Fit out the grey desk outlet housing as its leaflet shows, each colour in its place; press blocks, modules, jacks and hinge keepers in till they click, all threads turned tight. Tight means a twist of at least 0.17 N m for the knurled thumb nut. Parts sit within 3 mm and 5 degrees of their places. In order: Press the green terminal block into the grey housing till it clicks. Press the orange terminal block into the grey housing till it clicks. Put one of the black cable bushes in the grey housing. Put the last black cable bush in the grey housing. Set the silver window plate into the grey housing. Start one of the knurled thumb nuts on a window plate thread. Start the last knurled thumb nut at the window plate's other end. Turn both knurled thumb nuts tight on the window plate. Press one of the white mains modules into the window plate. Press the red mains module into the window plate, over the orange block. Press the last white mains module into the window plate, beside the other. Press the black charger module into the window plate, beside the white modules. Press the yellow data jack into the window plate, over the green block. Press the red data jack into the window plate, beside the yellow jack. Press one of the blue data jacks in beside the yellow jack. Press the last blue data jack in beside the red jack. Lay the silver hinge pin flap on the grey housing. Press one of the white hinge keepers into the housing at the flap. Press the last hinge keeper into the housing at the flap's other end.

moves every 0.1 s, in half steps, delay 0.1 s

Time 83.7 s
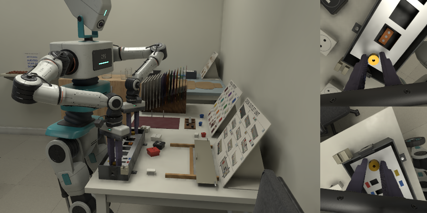C515 R453636511500600500423500564030e387551480 L463636601499600500419500442030e497532658

R500500500500402500500e501490498 L500500500500418500500
R500500500500392500500 L500500500500410500500
R500500500500390500500 L500502500500408500500e502508505
R500500500500390500500 L500500500500408500500
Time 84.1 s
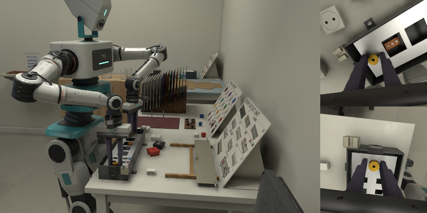C515 R453636511500600500400500505030e388549480 L463636602499600500460499408030e497534659

R500500500500392500500 L500500500500410500500
R500500500500392500500 L500500500500410500500
R500500500500392500500 L500500500500408500500
R500500500500392500500 L500500500502408501500e501512503
